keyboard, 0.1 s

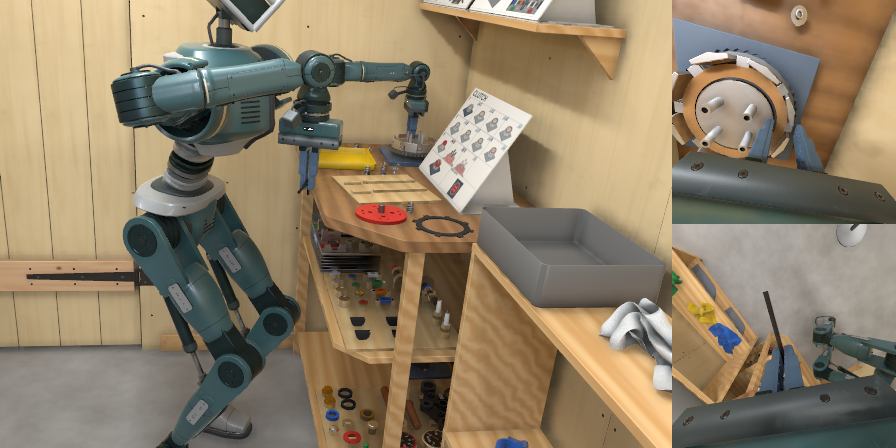R -27 362 1177, 0 100 0, -99 0 17, 4. L 290 475 2197, -1 100 6, -12 -6 99, 29. Base. Camera 1388, 3 35 94, 100 -7 0

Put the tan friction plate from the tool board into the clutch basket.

R> x3 L> r7 z9
